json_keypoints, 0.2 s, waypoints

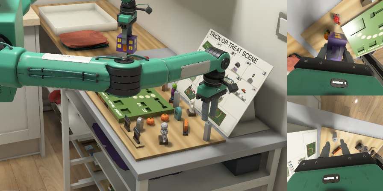R 781 -194 913, 0 0 -100, -79 -61 0, 36. L 571 409 968, -1 1 -100, -45 -89 -1, 50. Base. Camera 294 -1576 1709, 16 88 -45, 99 -16 5
{"right": {"points": [781.2, -194.4, 1033.0, 803.2, -177.5, 913.0, 759.0, -211.4, 913.0]}, "left": {"points": [571.9, 407.5, 1087.5, 555.2, 377.9, 967.3, 586.9, 439.9, 967.8]}, "base": [0.0, 0.0, 0.000]}

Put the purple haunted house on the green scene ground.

{"right": {"points": [781.0, -194.6, 1033.2, 803.1, -177.6, 913.2, 758.9, -211.6, 913.2]}, "left": {"points": [578.1, 350.8, 1073.3, 554.2, 332.5, 953.4, 600.2, 370.3, 953.2]}, "base": [0.1, 0.0, 0.000]}
